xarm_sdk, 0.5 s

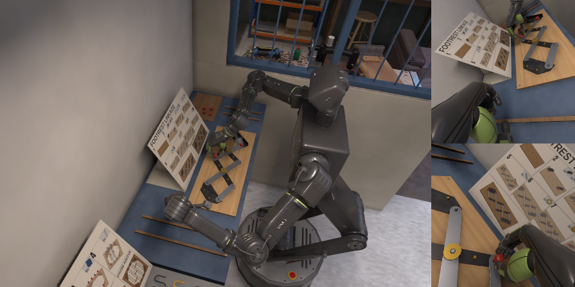R 436 -55 854, 0 0 -100, 95 31 0, 10, tips 15 34 124, 24 59 125, 6 59 126, -10 43 56, -22 42 51. L 490 340 920, 0 0 -100, -38 93 0, 18, tips 17 -24 106, 17 -70 108, 6 -43 74, -10 -40 66, -21 -39 60. Base. Camera 270 936 1950, 12 -69 -71, -98 -21 4
right.set_servo_cartesian([436.0, -54.8, 853.8, -179.8, 0.1, 108.2])
right.set_gripper_position(87)
right.move_thumb(14.9, 34.1, 124.3)
right.move_index(24.3, 59.1, 125.4)
right.move_middle(6.5, 58.8, 125.9)
right.move_ring(-9.8, 42.7, 55.5)
right.move_little(-22.0, 41.7, 50.8)
left.set_servo_cartesian([489.7, 339.6, 919.9, 180.0, -0.3, -157.9])
left.set_gripper_position(156)
left.move_thumb(16.6, -24.1, 106.3)
left.move_index(16.8, -70.5, 107.6)
left.move_middle(6.4, -43.1, 73.9)
left.move_ring(-9.9, -40.0, 65.9)
left.move_little(-21.2, -38.8, 59.8)
base.move(0.0, 0.0, 0.0)

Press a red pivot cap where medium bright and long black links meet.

right.set_servo_cartesian([437.4, -56.2, 848.6, -179.8, 0.1, 108.2])
right.set_gripper_position(0)
right.move_thumb(15.2, 46.8, 120.4)
right.move_index(22.6, 52.7, 122.9)
right.move_middle(5.8, 51.3, 122.4)
right.move_ring(-10.0, 42.1, 55.9)
right.move_little(-21.6, 41.4, 51.2)
left.set_servo_cartesian([489.7, 339.7, 919.8, 179.9, -0.2, -157.9])
left.set_gripper_position(157)
left.move_thumb(16.4, -23.3, 106.0)
left.move_index(16.7, -71.0, 107.7)
left.move_middle(6.4, -43.1, 74.0)
left.move_ring(-10.0, -40.4, 65.4)
left.move_little(-20.9, -38.7, 59.8)
base.move(0.2, 0.1, 0.0)
